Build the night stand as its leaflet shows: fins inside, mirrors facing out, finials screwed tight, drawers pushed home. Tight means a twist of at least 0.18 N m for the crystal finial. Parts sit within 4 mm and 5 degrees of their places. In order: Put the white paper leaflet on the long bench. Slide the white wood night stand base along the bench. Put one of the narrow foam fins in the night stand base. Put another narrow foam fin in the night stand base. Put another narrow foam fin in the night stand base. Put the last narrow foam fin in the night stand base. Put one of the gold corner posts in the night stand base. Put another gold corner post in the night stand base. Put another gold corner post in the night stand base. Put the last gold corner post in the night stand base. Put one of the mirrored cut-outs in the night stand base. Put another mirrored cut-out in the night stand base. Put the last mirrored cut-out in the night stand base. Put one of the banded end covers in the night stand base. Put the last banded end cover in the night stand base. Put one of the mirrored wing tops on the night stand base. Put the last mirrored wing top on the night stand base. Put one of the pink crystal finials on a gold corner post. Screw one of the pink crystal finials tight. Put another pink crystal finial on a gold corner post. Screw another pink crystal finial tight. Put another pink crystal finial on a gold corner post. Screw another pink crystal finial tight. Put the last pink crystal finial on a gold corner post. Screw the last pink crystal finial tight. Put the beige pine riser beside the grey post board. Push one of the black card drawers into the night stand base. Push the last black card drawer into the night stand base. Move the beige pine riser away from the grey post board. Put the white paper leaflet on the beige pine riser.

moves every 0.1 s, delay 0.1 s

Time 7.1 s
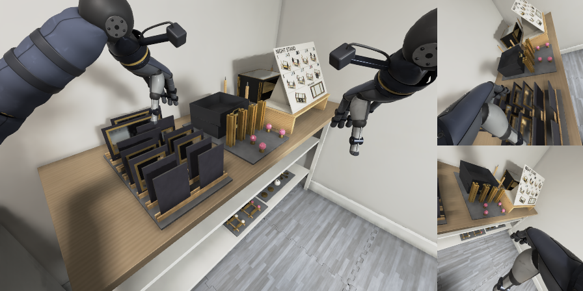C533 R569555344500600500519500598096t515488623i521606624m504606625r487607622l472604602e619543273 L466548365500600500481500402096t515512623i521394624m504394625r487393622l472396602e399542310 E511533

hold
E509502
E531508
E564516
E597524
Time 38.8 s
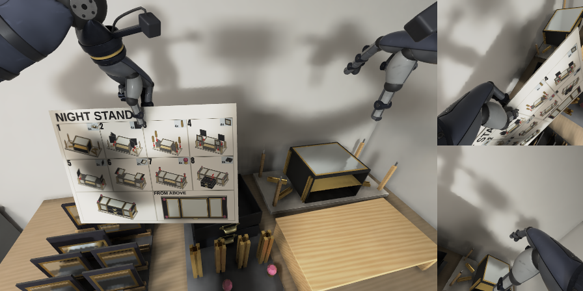C535 R569532342499591542497458591096t515488623i523606624m506606625r490540566l479539560e631540259 L457552349494597475478474406000t520460624i525448626m506450624r490457556l478458551e395532299 E503535

Lt499470485i493518492 B500500559
B500500552
B500500545
R501500498 L502499500 B500500536
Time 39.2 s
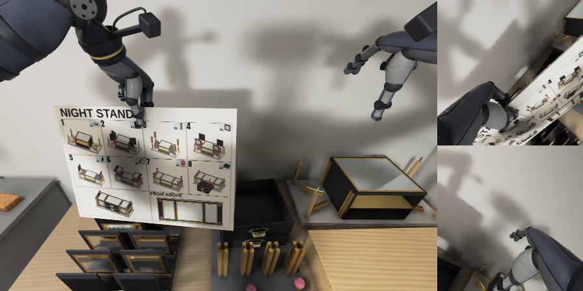C535 R569532342499591542497458591096t515488623i523606624m506606625r490540566l479539560e631540261 L457552349494597475478474406000t519461624i527449626m505450624r490457556l478458551e395532298 E503535

R502500498 Lt499469484i493516493 B500500527
B500500518
L502498499t499470485i495518492 B500500509
R502500499 L502498500i499522490
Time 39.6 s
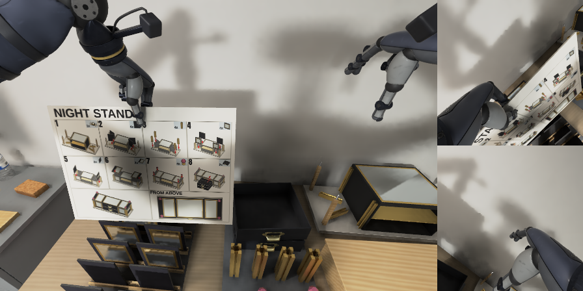C535 R569532342499591542497458591096t515488623i523606624m506606625r490540566l479539560e630540263 L457552349494597475478474406000t517459623i519446626m505450624r490457556l478458551e394532297 E503535

Lt499471485m500508496
Li496521490m500505497
L500499499i495519491m500507496
Lt497470485i495517492m499511494
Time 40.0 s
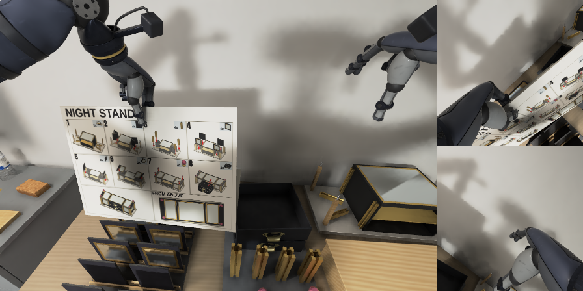C535 R569532342499591542497458591096t515488623i523606624m506606625r490540566l479539560e630540262 L457552349494597475478474406000t517460624i523449626m506447626r490457556l478458551e394532297 E503535

hold
Lt499471485m499514492
hold
Lt498471485i496519492m499511494
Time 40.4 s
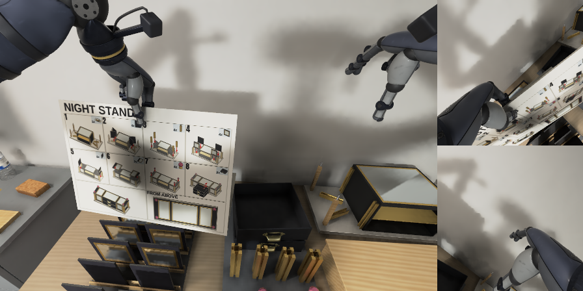C535 R569532342499591542497458591096t515488623i523606624m506606625r490540566l479539560e630540262 L457552349494597475478474406000t517460624i522448626m508449624r490457556l478458551e394532297 E503535

hold
L497495501500498500500
L493489504500495500500i495515493
L485483508500490500500i495512494m499513493
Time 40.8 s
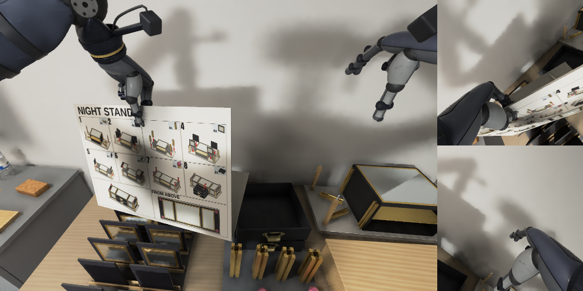C535 R569532342499591542497458591096t515488623i523606624m506606625r490540566l479539560e630540262 L456551349494597475480474406000t515461624i525451625m506447625r490457556l478458551e394531297 E503535

L477480512500484500500i495509496m499515492
L466480516500477500500
L456484519500471500500t504471485i496512495m498516491
L447489519500467500500
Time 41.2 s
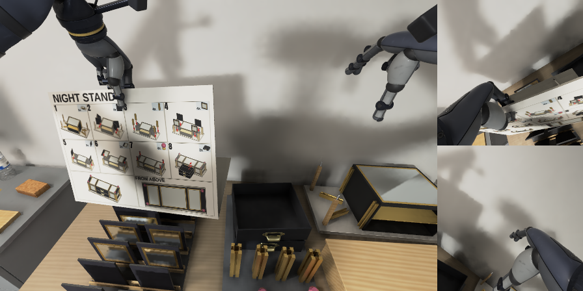C535 R569532342499591542497458591096t515488623i523606624m506606625r490540566l479539560e630540262 L442542357504597474512474404000t512459623i524449626m506446626r490457556l478458551e393528295 E503535

L442495517500465501500t504472486i495515493e493491488
L440502513500464501500e490491485
L441507508500464500500t504471485i495513494m496516491e489498488
L442513504500464500500t505470485i494509496e488505491
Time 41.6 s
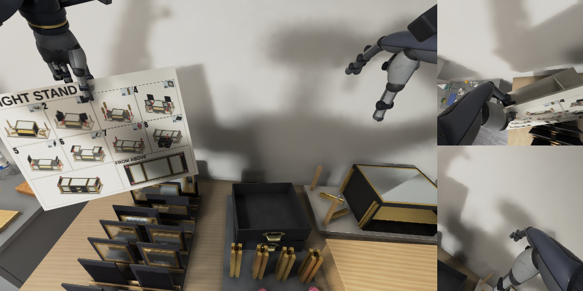C535 R569532342499591542497458591096t515488623i523606624m506606625r490540566l479539560e630540262 L421542362515597478554474420000t512460623i527452625m509446625r490457556l478458551e391525291 E503535

L443519502500465501500e487509491
L445526499500468501500t509470485
L449532496500470501500t510471486i495513494m502515492
L456538493500473500500i495516493
